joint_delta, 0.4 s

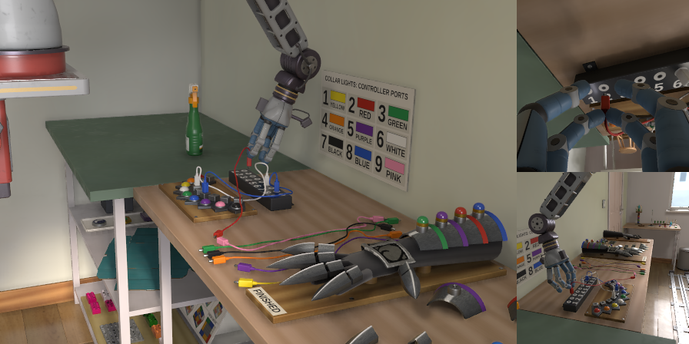R joints -19 79 62 15 60 114, 700 253 76, -39 11 -92, -26 -97 0, 26, tips 18 -21 147, 18 21 147, -18 11 145, -18 -5 143. Torso joints 599. Base. Camera 81 -1144 451, 39 88 -26, 92 -40 1

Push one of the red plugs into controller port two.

R495493529497452499501i500500500m500491496r500508496 B500500500
